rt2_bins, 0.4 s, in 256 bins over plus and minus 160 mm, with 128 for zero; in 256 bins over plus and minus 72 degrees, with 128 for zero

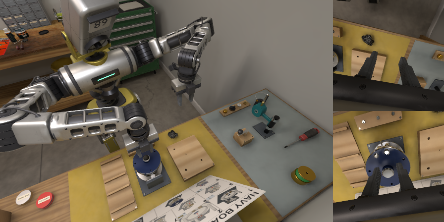R 422 -17 139, 0 0 -100, 17 99 0, 34. L 339 245 186, 0 1 -100, 16 99 1, 46. Base. Camera 719 -96 692, -56 35 -75, 57 82 -5

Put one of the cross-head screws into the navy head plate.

0 77 157 120 128 128 128 195 128 128 128 128 128 128 149 128 128 128
